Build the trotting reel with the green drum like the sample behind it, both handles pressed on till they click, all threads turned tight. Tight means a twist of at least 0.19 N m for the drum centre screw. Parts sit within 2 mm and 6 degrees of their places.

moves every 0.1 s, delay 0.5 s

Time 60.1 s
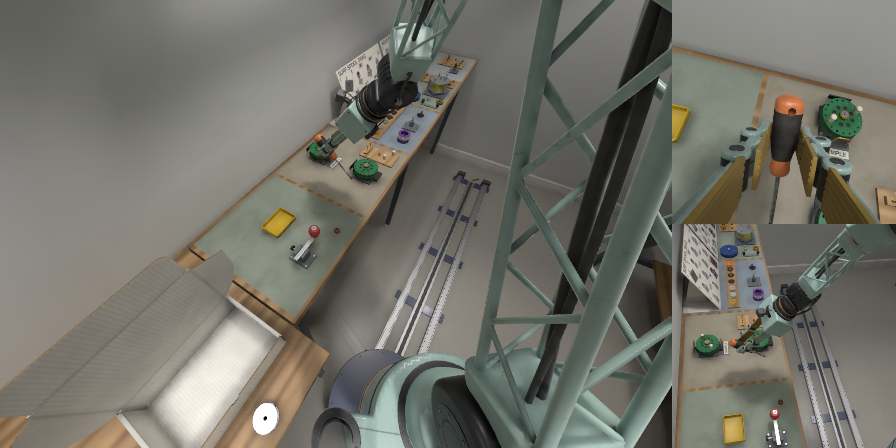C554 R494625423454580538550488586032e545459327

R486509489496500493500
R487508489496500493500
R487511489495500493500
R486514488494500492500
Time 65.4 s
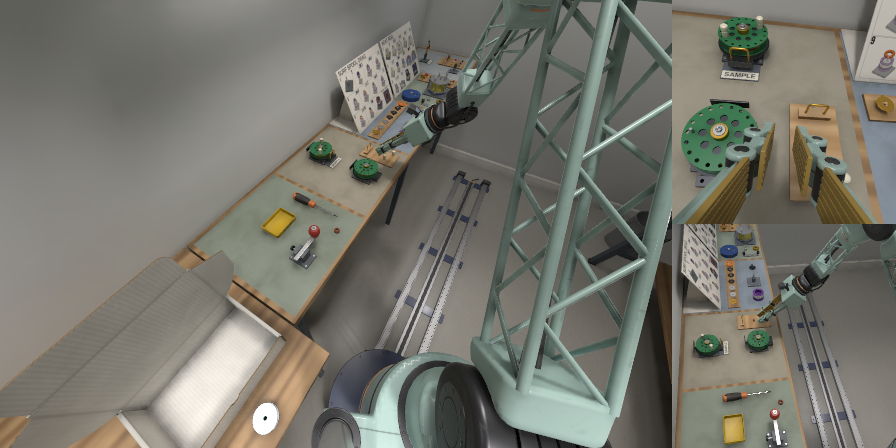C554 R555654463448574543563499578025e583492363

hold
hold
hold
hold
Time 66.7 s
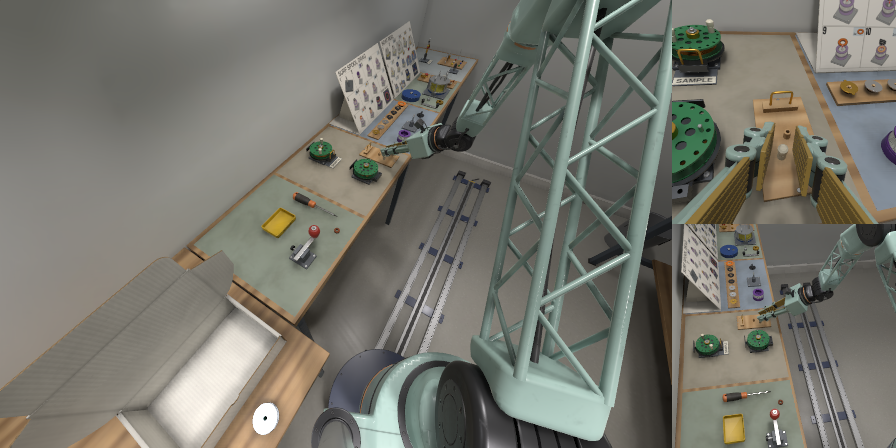C554 R560662470448563558575500567025e591503370

R499511502
R500507500
R500503499
hold
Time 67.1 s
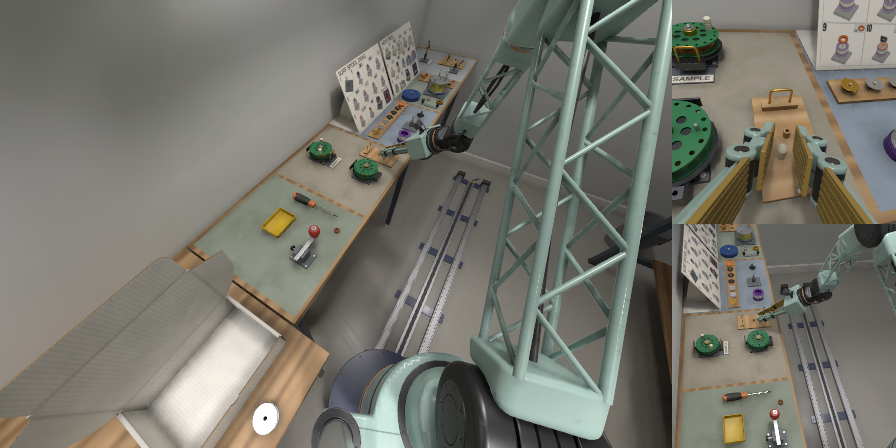C554 R560665471449563558575500566025e590505371

hold
R500500500500500500475
hold
hold
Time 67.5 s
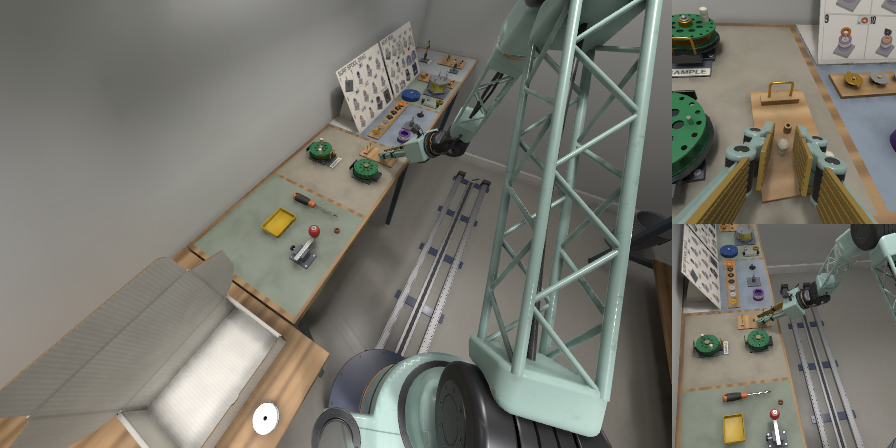C554 R559669472449563558575500566025e590509374

hold
hold
hold
hold
hold
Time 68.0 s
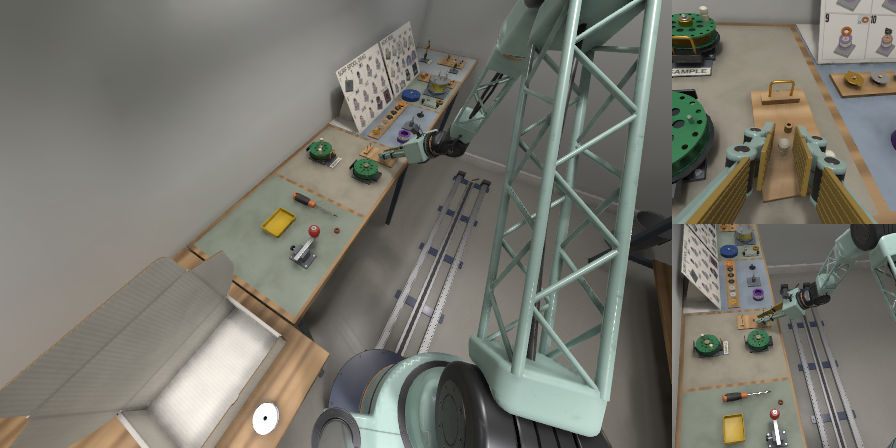C554 R559669471449563558575500566020e590509374

hold
hold
R501500500
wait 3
R500493500
R500485500500499500500
R499473499
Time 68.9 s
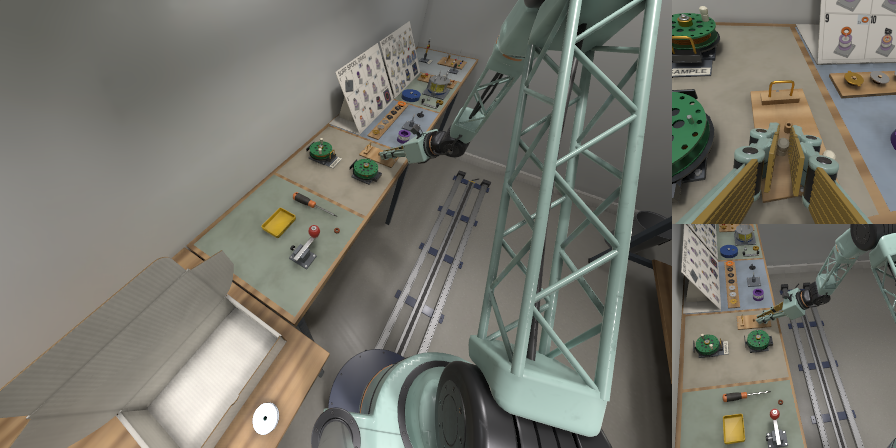C554 R559669471449563558575500566013e590509374

R497466497500498500500
R491464490500497500500
R485470483
R477480474499497501500
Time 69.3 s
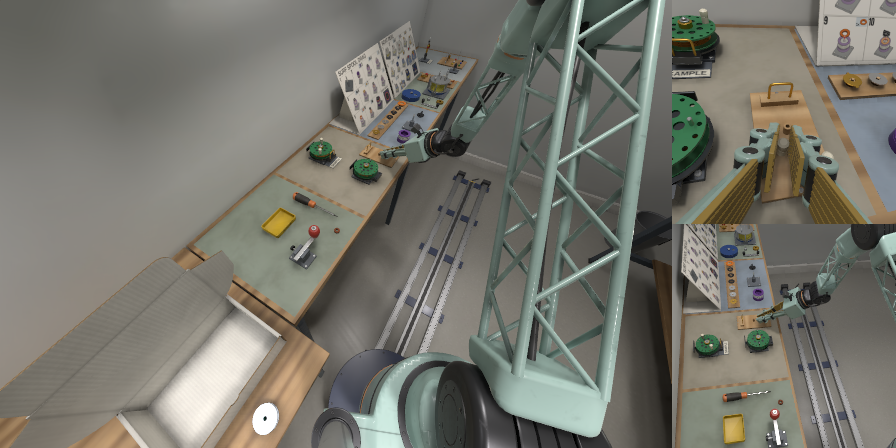C554 R559667471449563559575500566013e590508373

R471489467500497501500
R467496463500497501500
R465500461499496501500
R466502462
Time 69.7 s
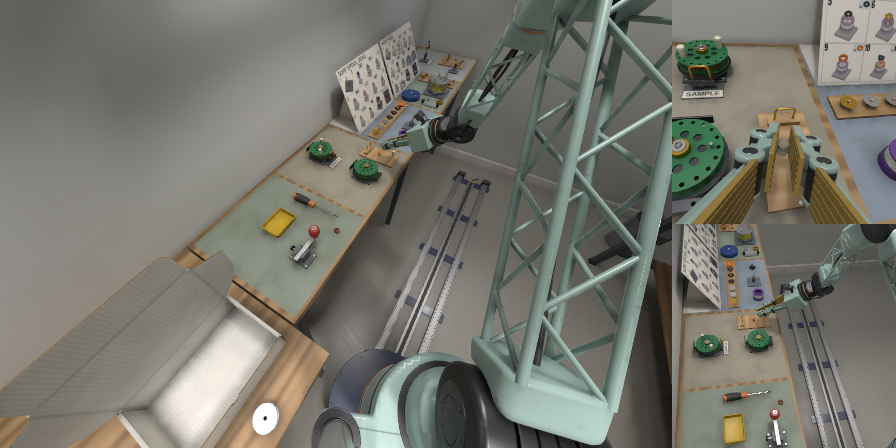C554 R557653468448563557574499568013e588498366

R470503466499496501500
R477505475
R485507483
R491510491
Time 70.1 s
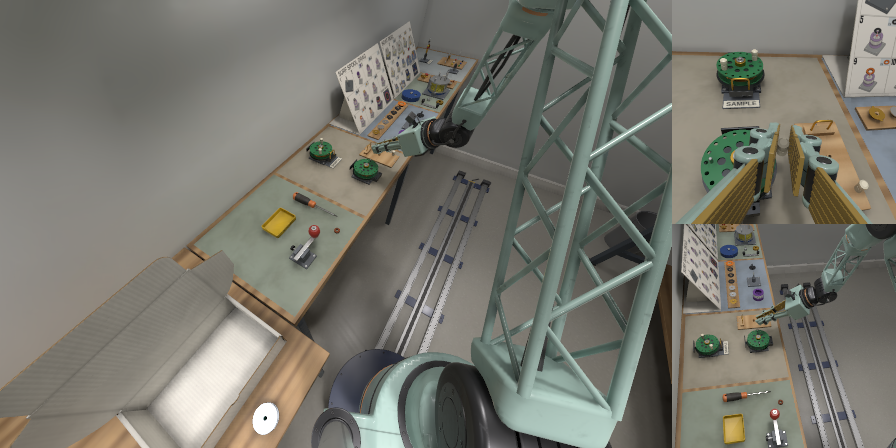C554 R544648454446562557572499569013e581488360

R495512495
R498510498
R500507499
hold
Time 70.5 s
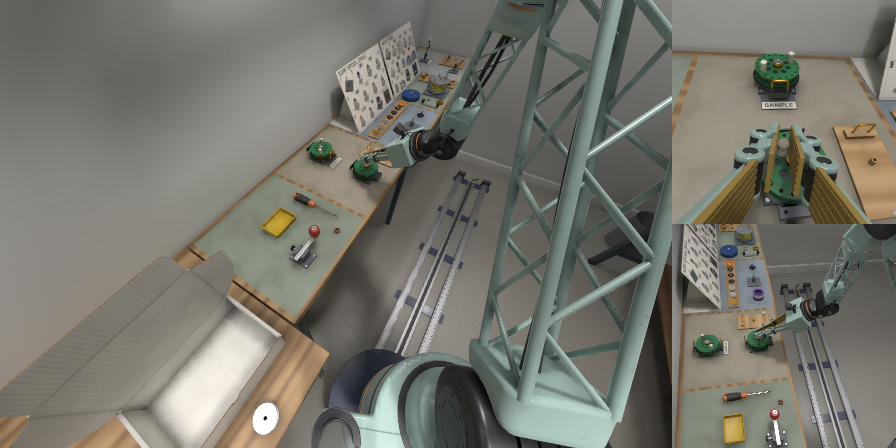C554 R533650441445563555570499571013e575485358

hold
hold
R500500500
R500501500
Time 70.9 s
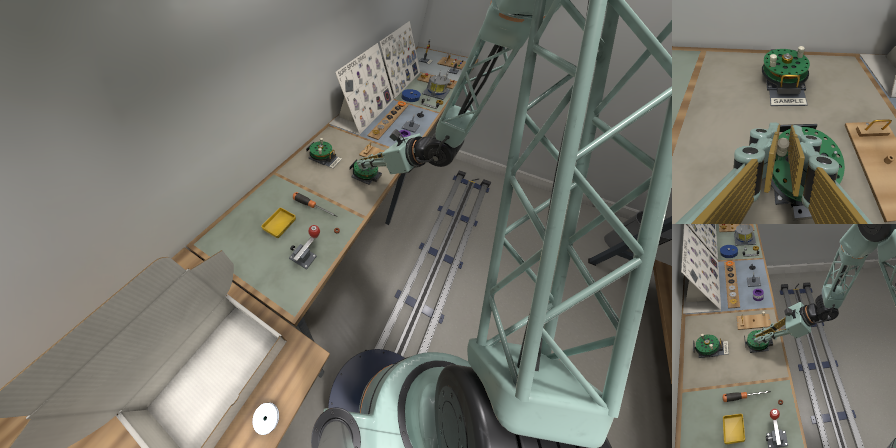C554 R531654438443562554569500572013e574488361

R500503500
R500504500
R500505500
R500505500
R500505500
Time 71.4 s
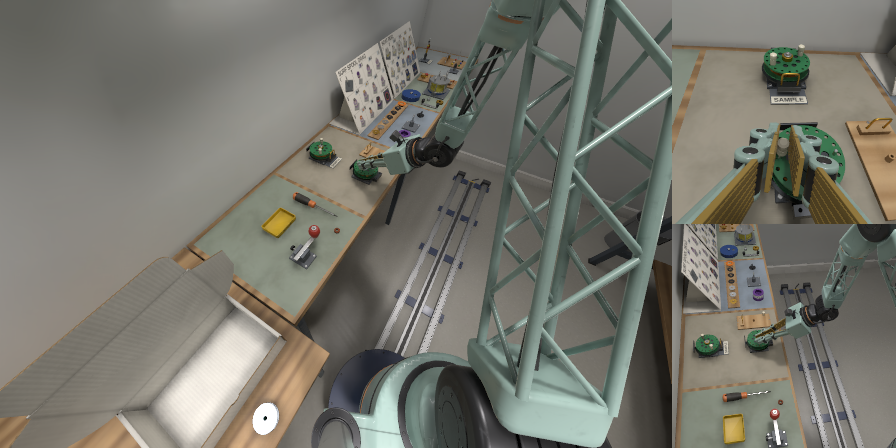C554 R531655438443563554569500572013e574488361

R500505500
R500503500
hold
hold
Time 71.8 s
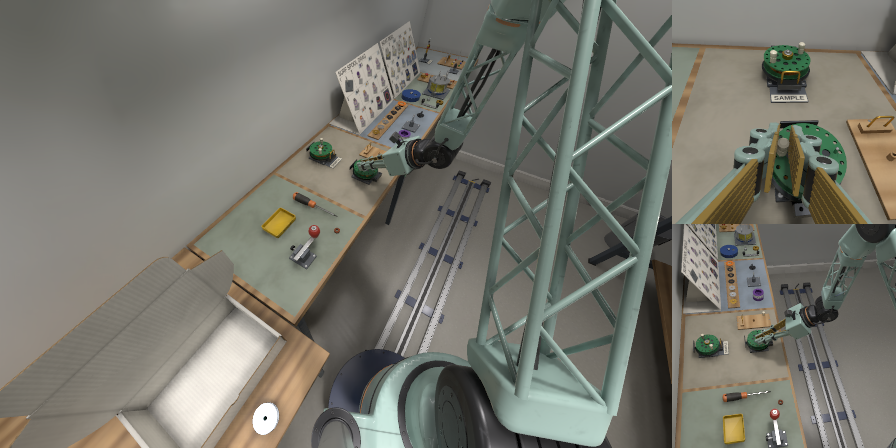C554 R531656438443563554569500572013e574489362

hold
R500501500
R500502500
R500504500
